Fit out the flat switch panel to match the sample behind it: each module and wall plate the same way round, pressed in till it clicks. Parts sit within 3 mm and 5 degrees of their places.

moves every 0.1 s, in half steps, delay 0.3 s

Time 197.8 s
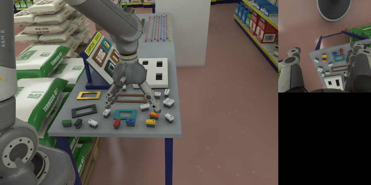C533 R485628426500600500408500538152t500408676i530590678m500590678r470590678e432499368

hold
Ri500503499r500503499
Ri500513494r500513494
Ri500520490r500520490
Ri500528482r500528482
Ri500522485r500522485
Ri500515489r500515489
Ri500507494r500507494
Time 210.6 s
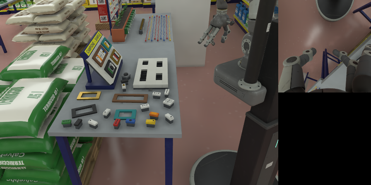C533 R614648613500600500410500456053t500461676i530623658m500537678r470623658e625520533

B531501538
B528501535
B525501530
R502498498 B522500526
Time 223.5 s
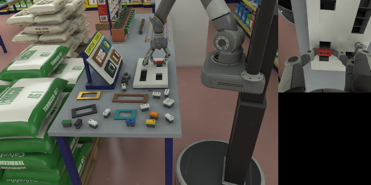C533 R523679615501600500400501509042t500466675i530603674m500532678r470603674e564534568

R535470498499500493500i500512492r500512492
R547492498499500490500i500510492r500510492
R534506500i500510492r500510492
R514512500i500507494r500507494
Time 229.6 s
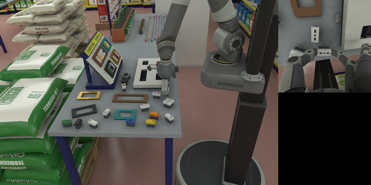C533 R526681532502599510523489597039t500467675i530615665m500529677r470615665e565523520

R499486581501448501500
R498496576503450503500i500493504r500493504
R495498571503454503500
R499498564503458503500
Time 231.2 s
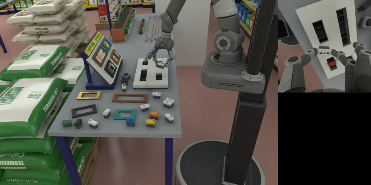C533 R524669591483598498410485542039t500467675i530596675m500529677r470596675e578521549

R499532538501486501500
R497520511
hold
hold
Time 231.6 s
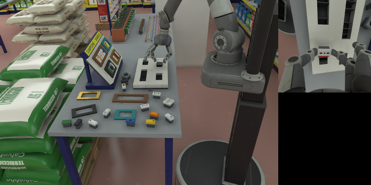C533 R523674609483598490402484513039t500467675i530596676m500529677r470596676e574528566

hold
hold
hold
R501500501
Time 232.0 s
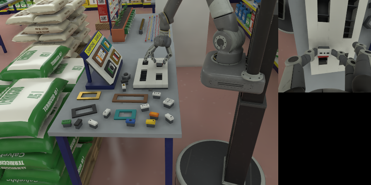C533 R523675610483598491402484513039t500467675i530596676m500529677r470596676e573530568

R501506504497498500500
R501510507497496500500
R503510508
R504508504501498499500
R500506497508500494500
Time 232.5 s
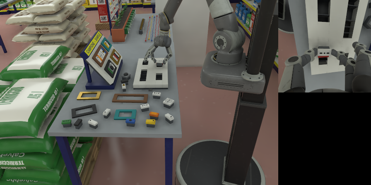C533 R523676610483598490402484512039t500467675i530596676m500529677r470596676e573530569

R496506493516500490500
R496504493
hold
R501500501501500499500
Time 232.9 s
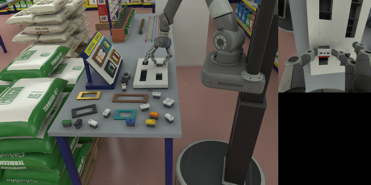C533 R523678611485598492402485510039t500468675i530596676m500529677r470596676e572531569

hold
hold
hold
hold
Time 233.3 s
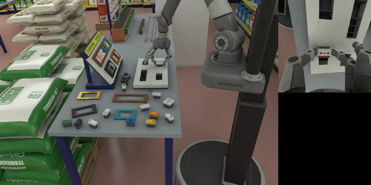C533 R523678611488599497401488510039t500467676i530596676m500529677r470596676e569531566

R497504497503500497500t500508498m500488497
R499506496507500496500t500499500m500499500
R499506496t500498500m500501500
R499502499t500497500m500502500
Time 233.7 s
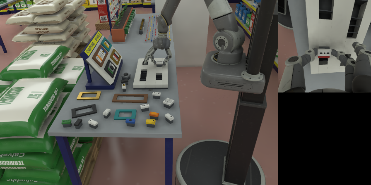C533 R523678611488599497401488510039t500467676i530596676m500529677r470596676e569531566

R500496500t500497500m500503500
R501488501t500495500i500508496m500506500r500508496
R506470500500500494500i500518490r500518490
R516458499499500487500i500520488r500520488
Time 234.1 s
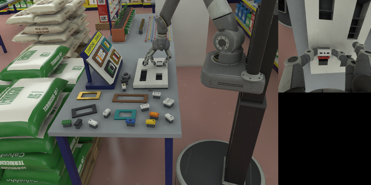C533 R523679610490599500401490509043t500465676i530596676m500531678r470596676e567531565

R533470498498500479500i500518488r500518488
R544490498498500473500i500513490r500513490
R533506498499500482500
R514512500i500505496r500505496
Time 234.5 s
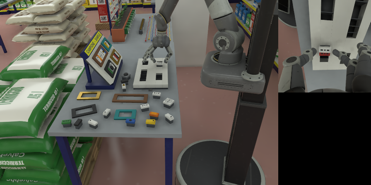C533 R524673610494600500401494509053t500461676i530610668m500537678r470611668e569528561

R506518500
R503522500
R501522499
R501522499m500501501
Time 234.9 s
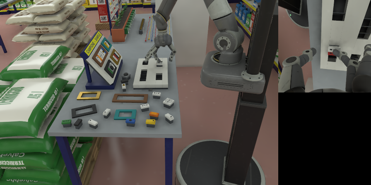C533 R531673609506600499401507509054t500461676i530623658m500537678r470623658e566529559

R501522499
R503522497m500502502
R503516497
Rm500502503
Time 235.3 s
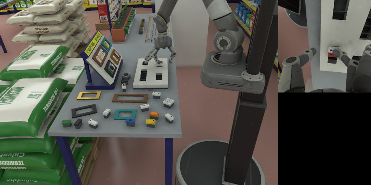C533 R531677610506600500401506509053t500461676i530624657m500536677r470624657e564530561

hold
Rm500502503
R504512499m500503503
R504500499m500503503
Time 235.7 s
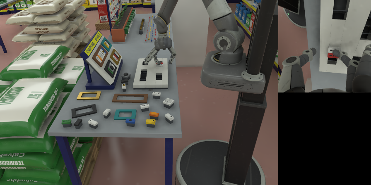C533 R531678610505600500401505509053t500461676i530624657m500537677r470624657e564531562

R500486497500502494500
R474472489500512497500
R446462480500528500500m500499499
R426474475500550503500
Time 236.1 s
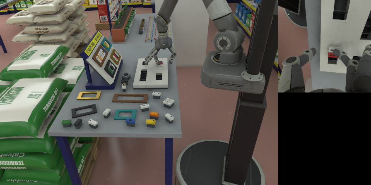C533 R532677610506600499401506510055t500461676i530624657m500539679r470624657e565530561

R415490472501568504500m500498498
R415498472503576506500
R421500472504578507500
R425500473506578506500
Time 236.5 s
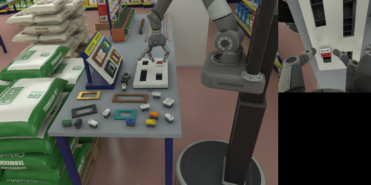C533 R519671605504600498408504538054t500460676i530624657m500538679r470624657e562529556

R426500475506576506500
R426500472507576504500
R425500473508576503500
R422500473507576501500
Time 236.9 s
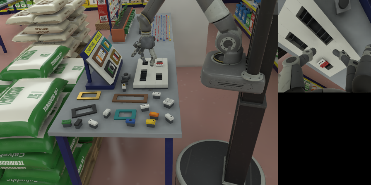C533 R501671599500600501446499584053t500460676i530624657m500537678r470624657e553532550

R419502471507578501500
R414506471508576500500
R412510469507570499500
R432524478506546500500
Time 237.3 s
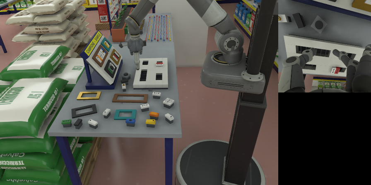C533 R483671593501600506504494600053t500460676i530624657m500537678r470624657e542538539

R459532487503520500500
R484522496
R497508500500500503500
R500500500500500503500
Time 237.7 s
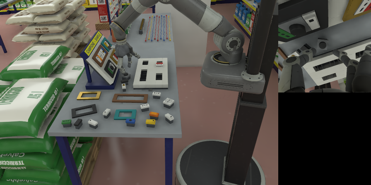C533 R468673588505599509544489589053t500460676i530624657m500537678r470624657e528550529

hold
hold
R501514504500508500500
R503530506500516500500
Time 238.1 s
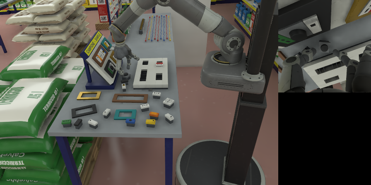C533 R466676587505599509547489587053t500460676i530624657m500537678r470624657e526553529

R501536504500514500500
R500532503t500504500m500496500
R500522500m500495500
R501516499t500505500
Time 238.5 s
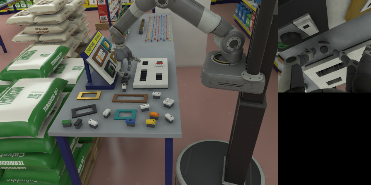C533 R466681588506599509554489584053t500460676i530624657m500537678r470624657e524555529

Rt500505500m500495500
R500502500t500505500m500496500
Rt500504500m500496500
Rt500502499m500496499
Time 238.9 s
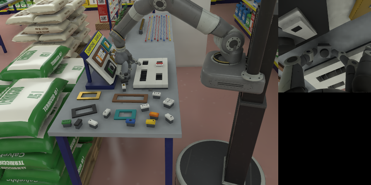C533 R466685588506599509555489583045t500464676i530624657m500533678r470624657e522558530

Rt500507498i500497502m500487496r500497502
Rt500513496i500493506m500478493r500493506
R500494500t500515496i500492506m500477493r500492506
R500468500500498500500t500516496i500492506r500492506
R508438497501494501500i500492506r500492506
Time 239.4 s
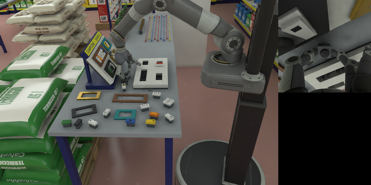C533 R466685588506599509555489583040t500467675i530622659m500530677r470622659e522558530

R544428490501486501500i500492505m500478493r500492505
R582436483503478500500i500492505r500492505
R605460477504472501500i500492505r500492505
R616484474506468500500i500492505r500492505
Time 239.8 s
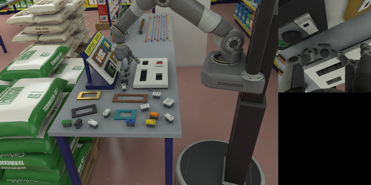C533 R466678588505599509553489584038t500467675i530614665m500529677r470614665e526554529

R620496473506468500500i500492505r500492505
R622500471504468501500i500493504r500493504
R620506473503472500500
R609512475503476500500
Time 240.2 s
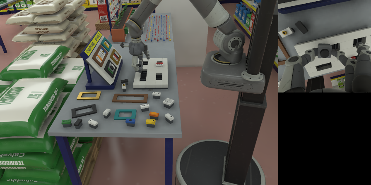C533 R491669582500599514531487594038t500468676i530603672m500529677r470603672e544536525

R575524484501486499500
R542534491501494499500
R517524497
R504508499
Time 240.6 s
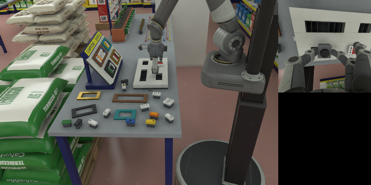C533 R516671577495599516512484598038t500468676i530598675m500529677r470598675e563524526

hold
hold
hold
hold
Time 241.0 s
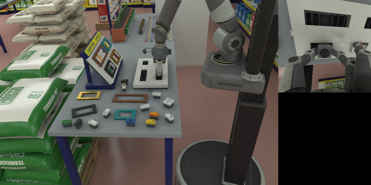C533 R520675576496598517510484598038t500468676i530598675m500529677r470598675e562525527

R499506496497502500500
R497510492
R500510492
R504508493497500500500
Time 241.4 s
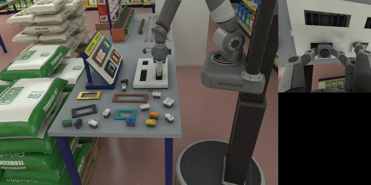C533 R519675576496599516511484598038t500468676i530598675m500529677r470598675e562525527

R501506499494500497500
R496506504493500493500
R496504504494500494500
hold
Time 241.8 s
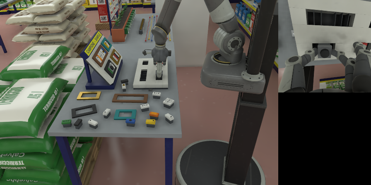C533 R520677574496599514511486598038t500468675i530598675m500529677r470598675e561525528

hold
hold
R497504500497500497500t500511497i500499500m500483495r500499500
R499508501496500496500t500504499m500494499
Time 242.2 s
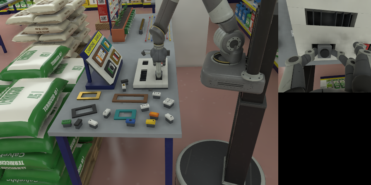C533 R519678575499599511511489599038t500468676i530598675m500529677r470598675e558527529

Rt500499500i500501500m500501500r500501500
Rt500498500i500501500m500502500r500501500
R500494500t500497500m500503500
R500486500t500496500m500503500
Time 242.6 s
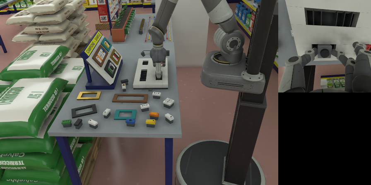C533 R519679575501600509510491599040t500467676i530597676m500530678r470597676e557527530

R499462493494500500500t500494500i500513492m500505500r500513492
R499442484487500501500t500496500i500519488r500519488
R497458469480500503500i500520487r500520487
R497488455476500502500i500514490r500514489
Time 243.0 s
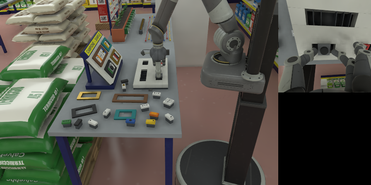C533 R519677575501600509511491599046t500464676i530598675m500534678r470598675e558527530

R496506465483500500500i500509493r500509493
R499512484i500505495r500505496
R501518496i500503497
R500522500i500504496
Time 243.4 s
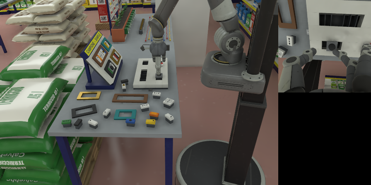C533 R518670567499600495511505599053t500461676i530620661m500537678r470619662e566523532

R500522500i500505496r500502498
R500518500
R501514499i500504496
R501514499i500501499
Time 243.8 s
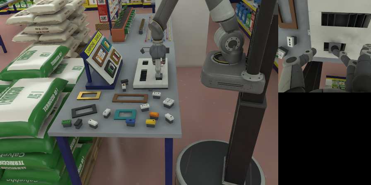C533 R518674566500600493511507599053t500461676i530621661m500537678r470624658e563524533

R500514497m500502502
hold
Rm500504503
hold
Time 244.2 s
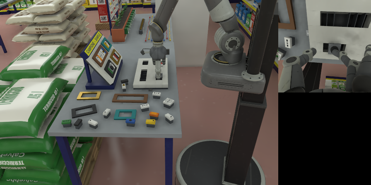C533 R518676566499600495511505599051t500461676i530625657m500535676r470625657e561525533

R500510494m500505504
R500498494
R501482493494496500500m500505504
R503470477497486500500
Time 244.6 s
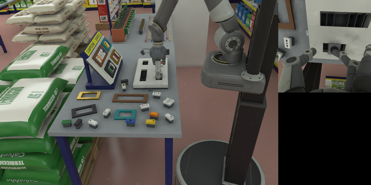C533 R518676566499600495511505599051t500461676i530625657m500535676r470625657e561525533

R504464456499472501500m500499499
R504474436500448500500m500497498
R503490429501430499500
R501498431501424499500
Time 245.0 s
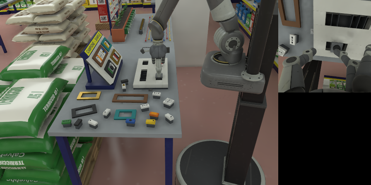C533 R518671562500600494503506600057t500461676i530625657m500541680r470625657e565523532

R504498434500424500500
R507498436500424500500
R505500441501424501500
R504500442500422503500
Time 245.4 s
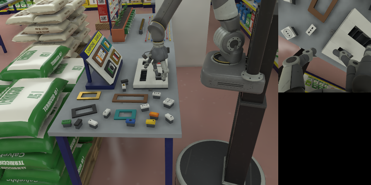C533 R519668547503600496451505587053t500461676i530625657m500538678r470625657e572521529

R503500443500424503500
R504500445500424500500
R504500445500424500500
R504500445499424501500
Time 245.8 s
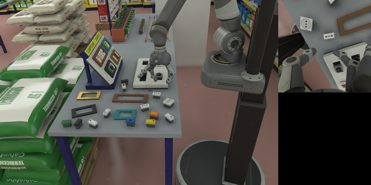C533 R520668533503600499410503544053t500461676i530625657m500538678r470625657e576520526

R505500446497424503500
R504500448497424503500
R503500446499424501500
R504500445499424501500
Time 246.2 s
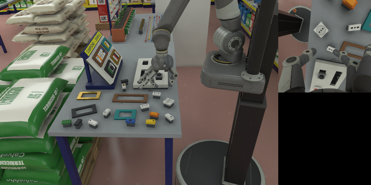C533 R521668521502600501401502485053t500461676i530625657m500538678r470625657e577519524

R504500445499424501500
R504500445497424503500
R504500445496424501500
R504500445497424500500
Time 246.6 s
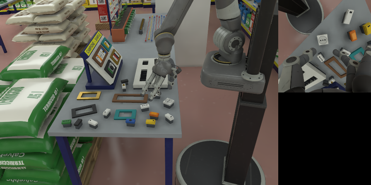C533 R521668510500600501423500437053t500461676i530625657m500538678r470625657e578519523

R503500441497424500500e490504484
R504502436497424500500
R504504434496424499500
R503508432496424499500
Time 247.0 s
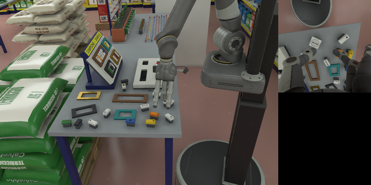C533 R523668496499600499480499402054t500461676i530625657m500538678r470625657e577519521

R504516434497428500500
R504530448497452500500
R503540472499478499500
R500528489
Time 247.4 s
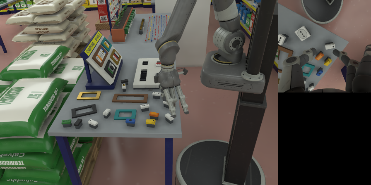C533 R523670481501600497539497408054t500461676i530625657m500538678r470625657e572521517

hold
R501498501499500501500
hold
hold
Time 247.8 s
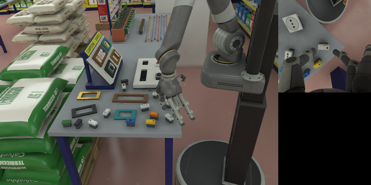C533 R524676475503600497553496416054t500461676i530625657m500538678r470625657e564525513

hold
hold
R500516503
R499532504
R500536503
